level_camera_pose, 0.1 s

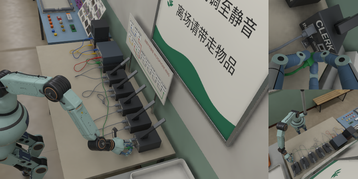R 145 1312 899, 74 57 37, 64 -41 -65, 10, tips 0 -15 146, 7 4 142, -13 9 146. Base. Camera 1358, 9 69 72, 99 -13 0
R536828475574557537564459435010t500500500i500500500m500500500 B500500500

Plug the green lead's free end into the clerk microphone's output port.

R539827476572555542567459438000t500506497m507491496
